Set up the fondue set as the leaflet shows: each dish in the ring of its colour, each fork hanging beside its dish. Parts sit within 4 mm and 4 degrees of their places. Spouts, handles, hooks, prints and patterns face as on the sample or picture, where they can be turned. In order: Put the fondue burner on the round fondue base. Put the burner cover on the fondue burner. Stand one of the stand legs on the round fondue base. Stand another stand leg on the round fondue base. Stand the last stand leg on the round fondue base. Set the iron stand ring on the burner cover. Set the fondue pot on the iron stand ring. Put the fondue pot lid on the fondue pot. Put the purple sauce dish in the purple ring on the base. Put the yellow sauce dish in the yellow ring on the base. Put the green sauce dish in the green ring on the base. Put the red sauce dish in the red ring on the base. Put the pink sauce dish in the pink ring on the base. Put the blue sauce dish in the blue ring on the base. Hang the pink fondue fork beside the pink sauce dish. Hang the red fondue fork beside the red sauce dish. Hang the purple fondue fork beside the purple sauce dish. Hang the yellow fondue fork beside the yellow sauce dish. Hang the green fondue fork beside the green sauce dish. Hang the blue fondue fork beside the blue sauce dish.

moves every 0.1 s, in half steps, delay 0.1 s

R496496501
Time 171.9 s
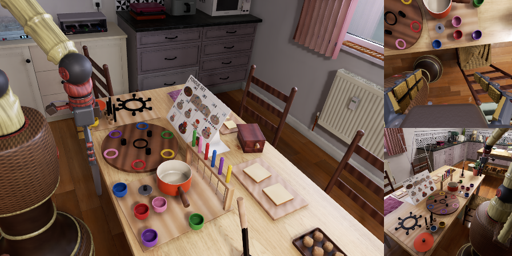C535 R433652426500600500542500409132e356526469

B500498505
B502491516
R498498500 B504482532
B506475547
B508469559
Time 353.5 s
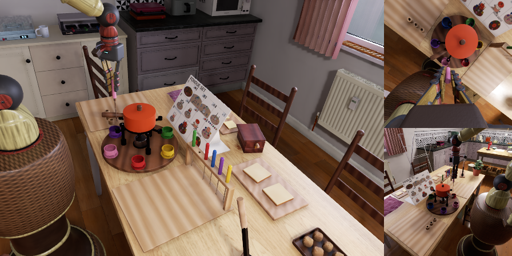C535 R433642514500600499594500466013e355521466

R497526496
R497512496
hold
hold
hold
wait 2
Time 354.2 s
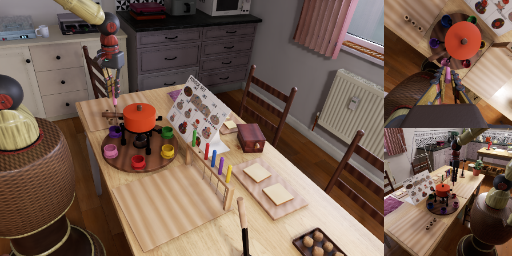C535 R433647514500600500594500466013e358522468

R501498496
hold
hold
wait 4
R498504498
R498512500
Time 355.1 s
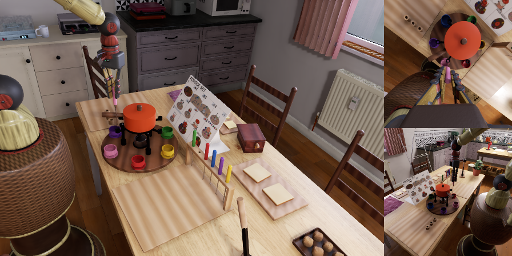C535 R434648513500600500594500466013e358522468

R498518500
R498520498
R497524496
R500528498
R500544498
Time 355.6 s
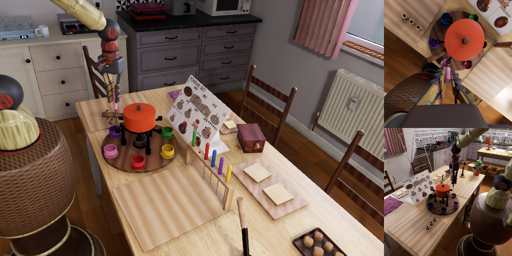C535 R433654514500600500594500466013e361523469

R500564498
R500580498
R500584498
R500572498
R500552498
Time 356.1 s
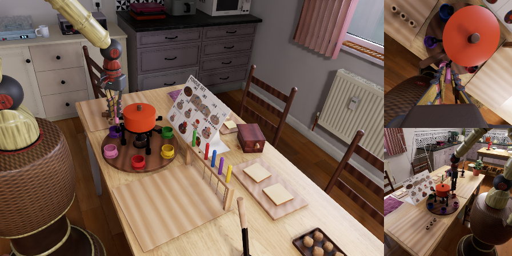C535 R434673514499600499594500466013e372527476

R498528498
R498512498
hold
R500500498
hold
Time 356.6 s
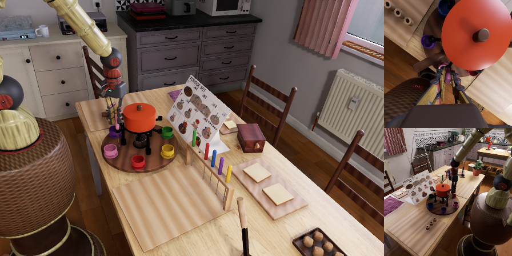C535 R434679514500600500594500466013e376530479

hold
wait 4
R498500498
R498502500
R498504500
R498504498
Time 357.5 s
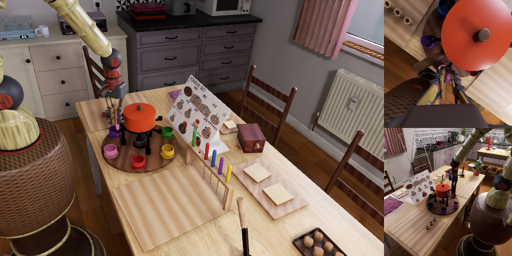C535 R434680514500600500594500466013e377530479

R498502498502500500500
hold
hold
R500502498500500500513
hold
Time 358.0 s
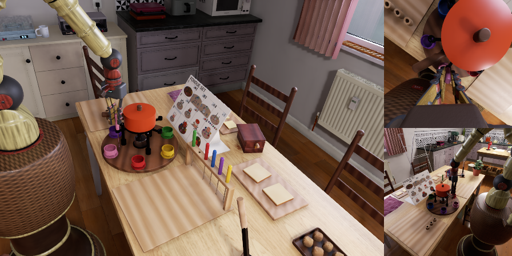C535 R434680514500600500594500466013e377530479

R498502498
hold
R498502498
hold
hold
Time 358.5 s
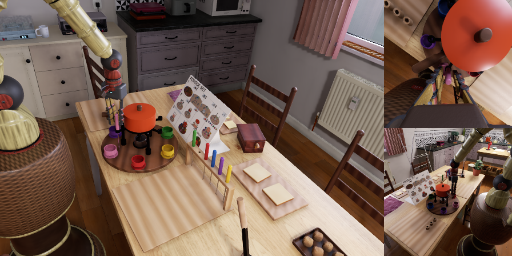C535 R434681514500600500594500466026e378530480

hold
R500488498
R500474498
R500450498
R501426496
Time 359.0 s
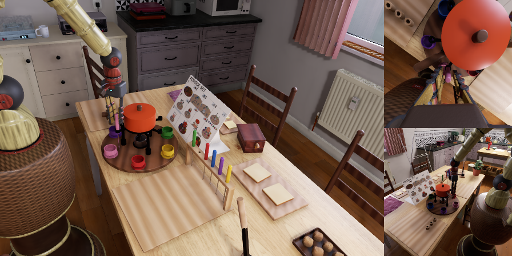C535 R434678514500600500594500466026e376529479

R507402497
R513392493500500500508
R528392489
R541404482
R560440474498502502500
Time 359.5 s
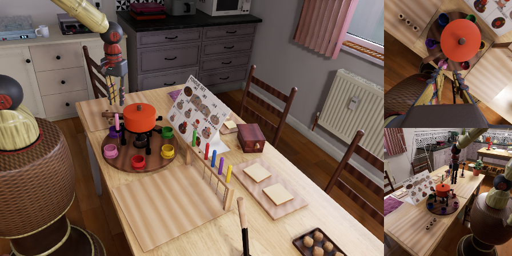C535 R438652512501600500594499466026e363523470

R575476468
R593500462500504500500
R602508458
R603512454
R603514454498502498500
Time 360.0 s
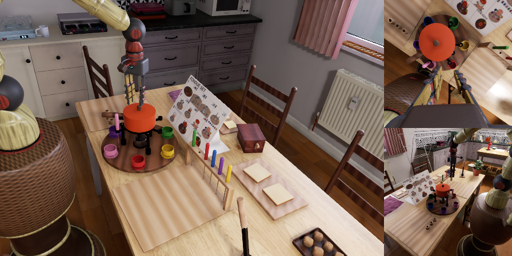C535 R460648503500600501593501463034e374524472

R603514454498504498500
R604514456
R604514456500502498500
R604514456499502496500
R604512456499504496500
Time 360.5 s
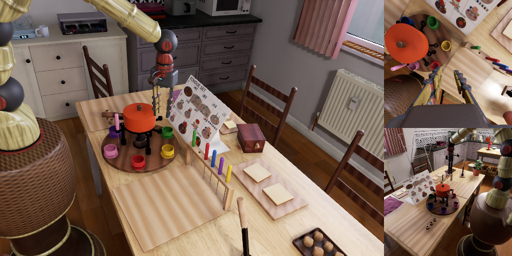C535 R489653492499600500592501461034e397532473

R602512458
R602514458500502498500
R602516458500502498500
R602518458500504498500
R596520460
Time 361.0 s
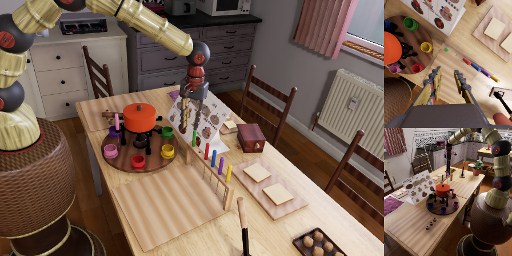C535 R516657480499600501591501459034e419544471

R575522468
R551524478
R524526489499502496500
R505530495
R498524498
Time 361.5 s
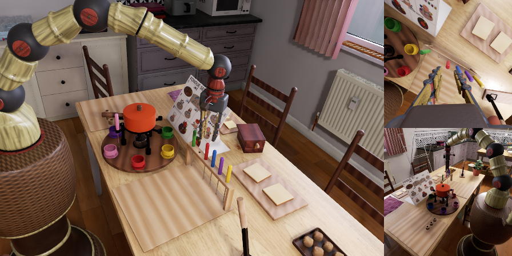C535 R532664474499600501590501457034e433556469

R498512500
R498502500
hold
hold
hold
hold
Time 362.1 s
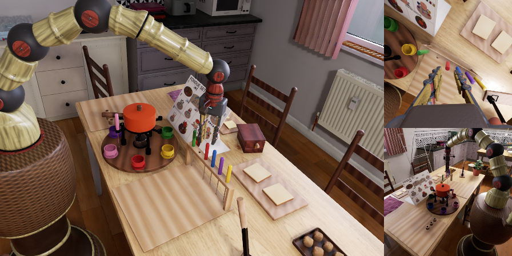C535 R532668474500600500590500457034e434557469

hold
R496496501
hold
hold
R496496501
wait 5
R496502501
R498514500
R499538504
R501558506
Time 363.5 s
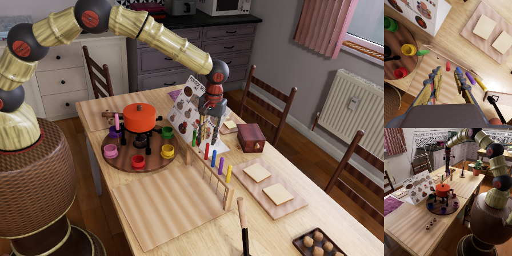C535 R532669475500600500590500457034e435558469

R500560508
R499546506500498498466
R498526502
R496512499500500500500
hold
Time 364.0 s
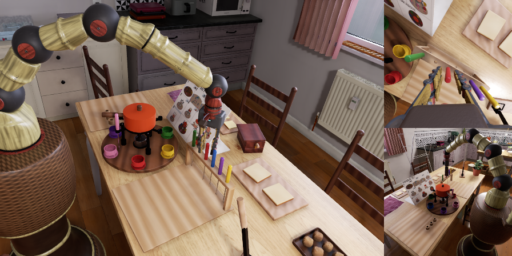C535 R532683476500600500591500458034e439564470

hold
R498496500
hold
hold
hold
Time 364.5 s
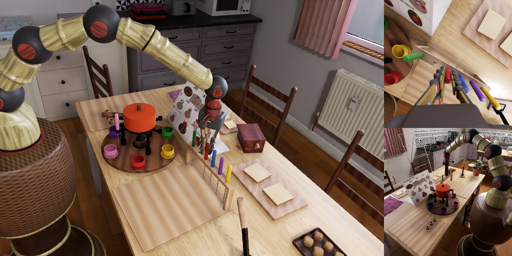C535 R532683476500600500591500458013e439565470

hold
hold
hold
hold
R496490501
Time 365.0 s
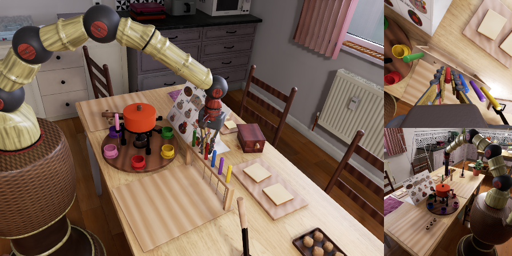C535 R532683476500600500591500458012e439565470

R496482501
R496464501
R496446499
R496430499
R498426498
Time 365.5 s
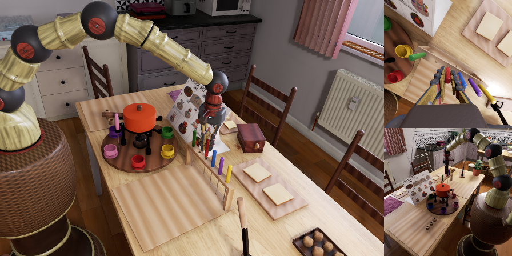C535 R532677476500600500591500458012e437562470

R498438500
R498458500
R498476500
R498484500
R496492499
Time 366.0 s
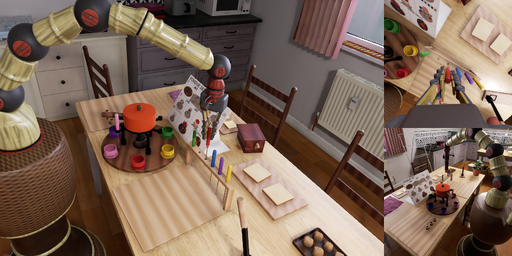C535 R532664476500600500591500458012e434557470

hold
hold
hold
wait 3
R498488500
R498480500
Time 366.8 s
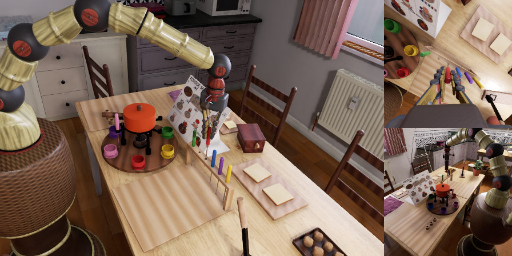C535 R532664476500600500591500458012e434557469

R498464500
R494452499
R490442502
R481442506500498500500
R454452515500494500500
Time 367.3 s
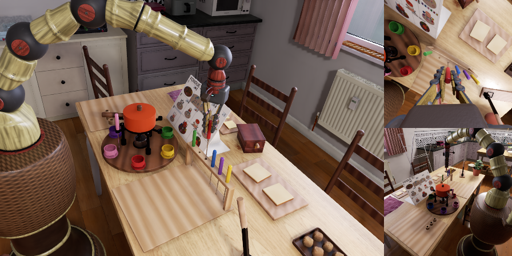C535 R532656476500600500591500458012e431553469

R425462524500490500500
R402470533500488500500
R395474536500486500500
R393482536500486502500
R395488536501486504500
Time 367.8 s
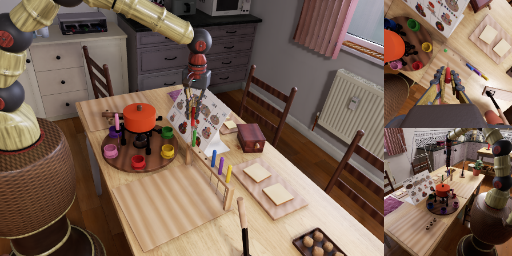C535 R513646483502600500594499466012e414539471

R394490534500486502500
R393490536500486502500
R391488537500486502500
R391490537500486502500
R393490536500486502500
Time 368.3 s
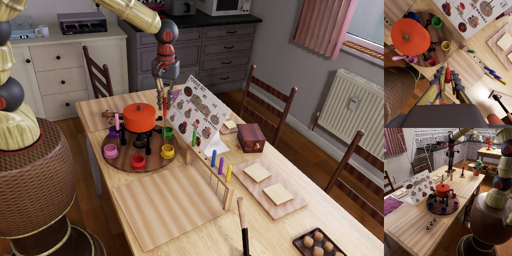C535 R485644493501600500598499478012e391529473

R396492534500486502500
R412496529500488502500
R431500523500490502500
R458512514501494504500
R483520507
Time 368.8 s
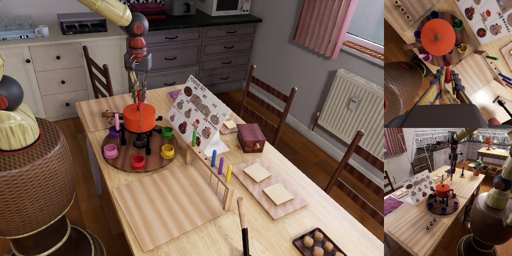C535 R461643501501600500599498490012e373524471

R496520501
R500510498
R497502496
hold
hold
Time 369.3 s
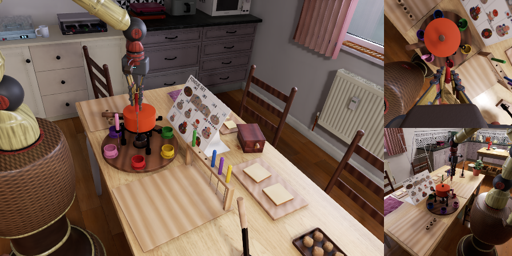C535 R459647502500600500600500491012e374524472

hold
hold
hold
hold
R500498498
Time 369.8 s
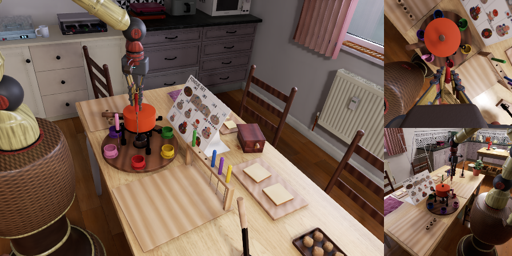C535 R458647502500600500600500491012e374524472

hold
hold
hold
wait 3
R498504498
R497512496
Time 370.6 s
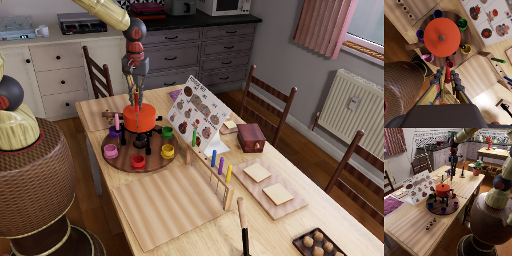C535 R459647502500600500600500491012e374524472

R497518496
R498518498
R496522501
R496528501
R498546498
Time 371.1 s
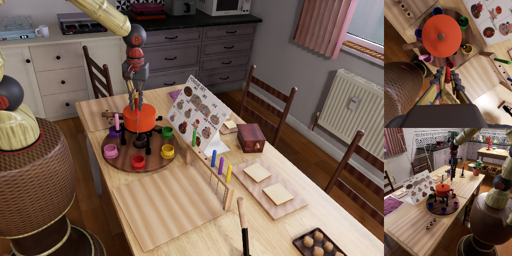C535 R459652502500600500600500491012e376526473

R500562498
R498580498
R498584500
R498572500
R498550498
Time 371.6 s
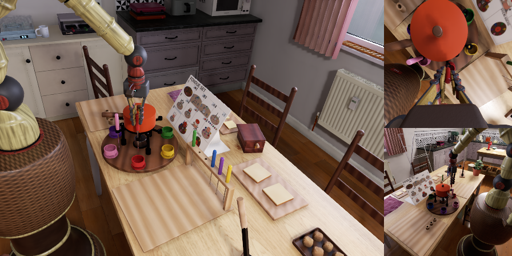C535 R459673502499600500600501491012e386531476

R496528499
R496512499
hold
hold
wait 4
R498500498
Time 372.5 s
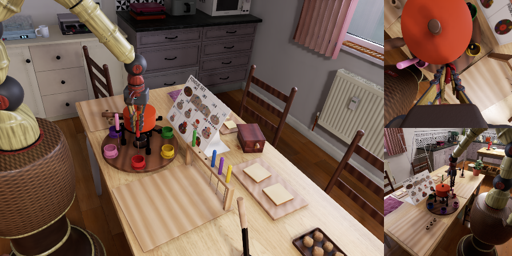C535 R459679502500600500600500491012e391533478

R500504498
R500506500
R498504500
hold
hold
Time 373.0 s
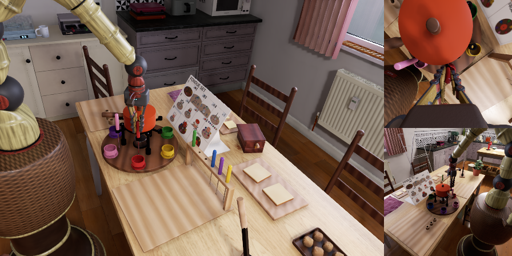C535 R459680502500600500600500491012e392534478

R498500498500500500513
hold
hold
hold
hold
hold
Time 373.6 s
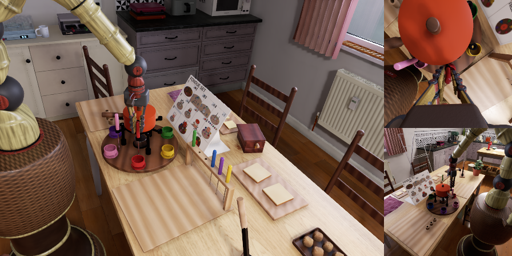C535 R459681502500600500600500491021e392534478

hold
hold
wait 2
R498488500
R498476500
R498452498
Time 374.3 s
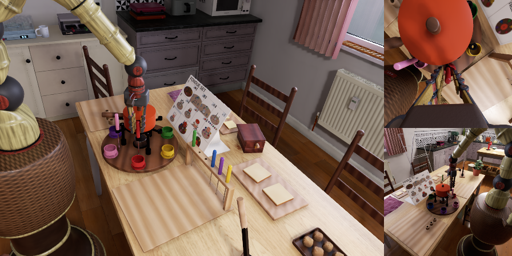C535 R459680502500600500600500491026e392534478

R496430499
R500408498
R500396498
R504390497
R506388497500502500500
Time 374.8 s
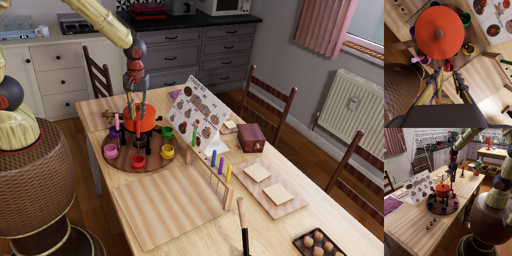C535 R459664502500600500600500491026e381528474

R511390494500504500500
R516392489498506500508
R524404485498508502500
R535422481500510502500
R546462473500514500500
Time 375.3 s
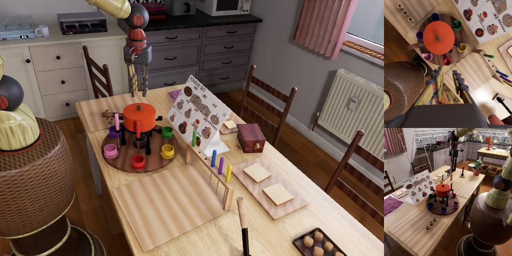C535 R463633500501600500599499487026e371523470

R557496467500516500500
R570522460500520500500
R581534454500524500500
R586538449500526500500
R588538449500526498500
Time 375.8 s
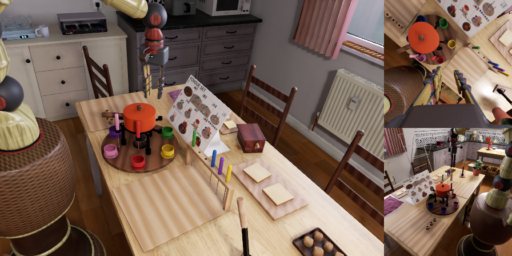C535 R479633491499600500596501471034e384525471

R586538449498526498500
R585538452498526498500
R585536452499526496500
R585538452499528496500
R585538452500528498500
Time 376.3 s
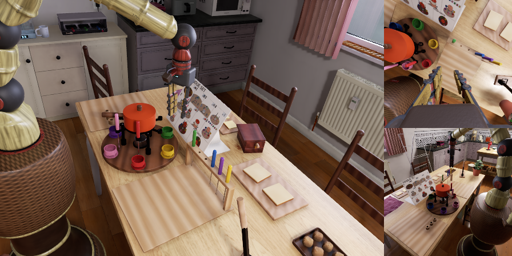C535 R503643477499600500586501449034e406535469

R586538451500526498500
R588538451499526496500
R585538452497526496500
R583538452498526498500
R581538454500524498500
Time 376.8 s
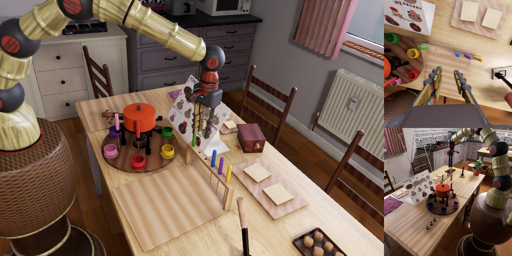C535 R527654464499600500571501429034e428550464

R568536461500522498500
R552530472499516496500
R528526485499510496500
R509524494
R498518500
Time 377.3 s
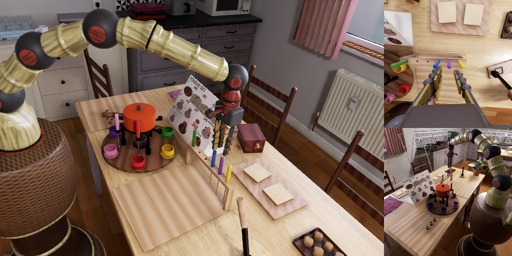C535 R544664455499600500558501418034e442565460

R496510501
hold
hold
hold
hold
hold
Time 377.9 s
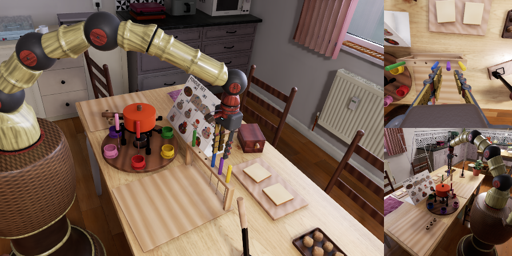C535 R544667455500600500557500418034e443567460

hold
R496496501
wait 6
R498504498
R497514496
R500538498
R504556501
R505562503
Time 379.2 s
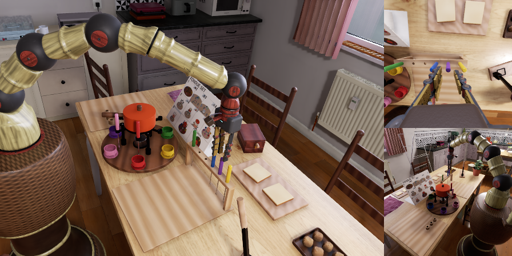C535 R544671455500600500557500418034e444569460

R503550504500500498466
R498528502
R496510501
R496498501500500500500
hold
